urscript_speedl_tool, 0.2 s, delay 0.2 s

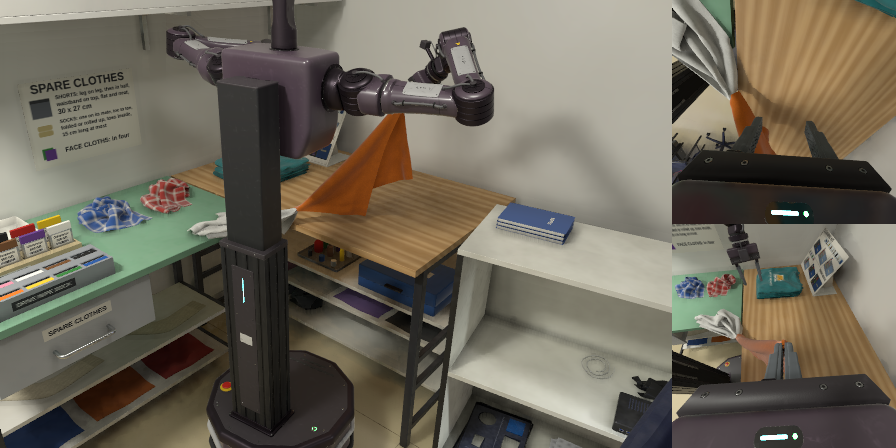R 233 393 1771, -52 64 56, 70 -6 71, 3. L -142 569 1974, 32 94 -12, 51 -6 86, 61. Base. Camera 1661, 1 43 90, 100 -2 0

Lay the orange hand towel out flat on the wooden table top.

speedl(in_tool([-0.042, 0.025, -0.049, -0.14, -0.01, 0.12]), a=5) # right
rq_move(255) # right
speedl(in_tool([0.000, 0.000, 0.000, 0.00, 0.00, 0.00]), a=5) # left
rq_move(114) # left
set_base([-0.054, -0.014, 0.19])
